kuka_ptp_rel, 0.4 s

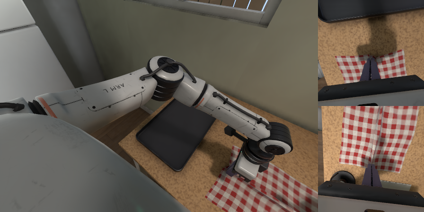R joints 98 68 -121 109 -95 66 -44, 402 -356 820, 0 0 -100, 100 -8 0, 2. L joints 83 -6 -108 73 88 -71 -14, 425 -86 794, 1 0 -100, 100 -7 1, 3. Torso joints 369. Base. Camera 135 46 1337, 56 39 -73, 58 -82 0

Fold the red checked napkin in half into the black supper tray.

R: GRIP(3.6)
L: PTP_REL {A1 2.51, A2 1.03, A3 2.18, A4 2.52, A5 1.22, A6 -2.47, A7 0.77}
L: GRIP(5.2)
